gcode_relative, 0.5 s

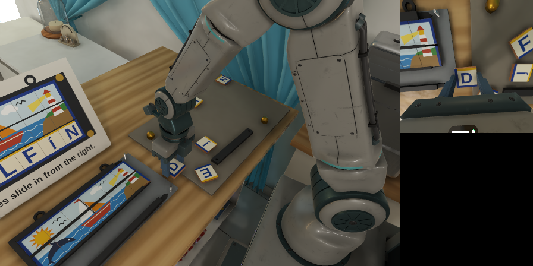R 434 -5 43, 0 -1 -100, -12 -99 1, 49. Camera 189 395 626, 29 -66 -70, -87 -48 9

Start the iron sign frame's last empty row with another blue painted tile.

G91 G1 X0.5 Y9.8 Z-8.7 A0.0 B0.0 C0.0 S38.9
